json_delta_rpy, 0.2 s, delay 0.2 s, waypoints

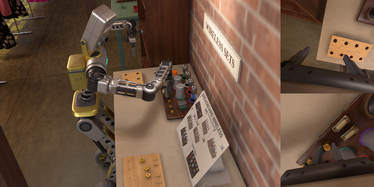R 478 -48 62, 0 -9 -100, 55 83 -7, 30. L 290 370 191, 0 0 -100, 0 -100 0, 110. Base. Camera 241 -1636 1216, 3 82 -58, 99 -9 -7

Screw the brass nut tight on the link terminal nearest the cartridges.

{"right": {"position": {"x": 1.3, "y": -1.4, "z": -0.2}, "rotation": {"roll": 2.1, "pitch": 4.5, "yaw": 55.0}}, "left": {"position": {"x": 1.2, "y": -1.3, "z": 0.1}}, "base": {"forward": 0.7, "left": -0.1, "turn_left": 0.0}}
